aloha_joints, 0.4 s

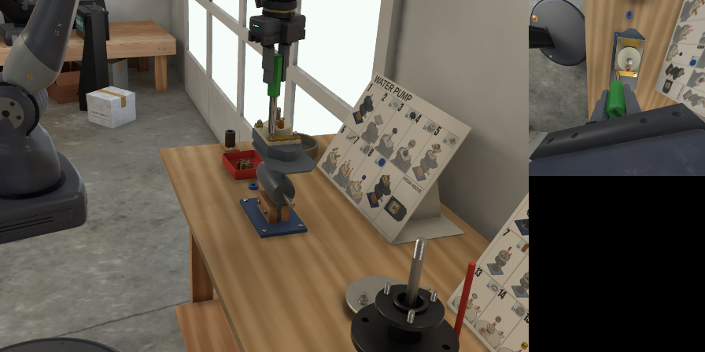R joints 23 34 57 0 89 -124, 532 -205 354, -1 0 -100, 98 19 -1, 26. Torso joints 501. Base. Camera -101 -1210 700, 47 77 -43, 86 -51 4
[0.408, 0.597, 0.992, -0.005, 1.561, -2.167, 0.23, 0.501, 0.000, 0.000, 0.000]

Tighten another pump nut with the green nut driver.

[0.410, 0.601, 1.009, 0.000, 1.541, -2.056, 0.00, 0.501, 0.000, 0.000, 0.000]
